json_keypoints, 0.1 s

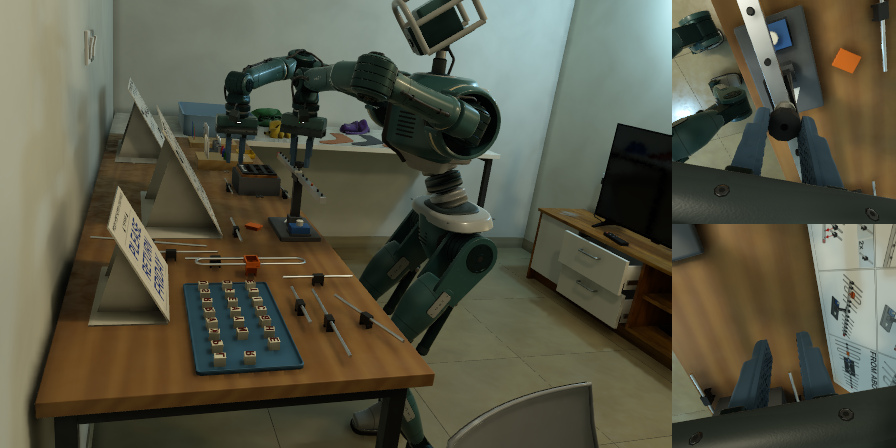R 538 -160 155, 0 -1 -100, 100 -1 0, 23. L 395 17 192, 0 -2 -100, 86 -50 1, 26. Base. Camera 797 1496 509, -32 -90 -30, -95 30 11
{"right": {"points": [537.9, -158.3, 274.7, 516.6, -159.2, 154.7, 560.0, -159.8, 154.8]}, "left": {"points": [394.3, 18.9, 311.7, 414.7, 5.2, 192.0, 374.9, 28.5, 191.4]}, "base": [0.0, 0.0, 0.000]}

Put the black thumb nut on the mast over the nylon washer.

{"right": {"points": [538.5, -158.2, 274.4, 517.2, -159.1, 154.3, 560.5, -159.8, 154.5]}, "left": {"points": [395.3, 20.0, 309.7, 404.4, 13.2, 189.8, 387.1, 23.2, 189.6]}, "base": [0.0, 0.1, 0.000]}
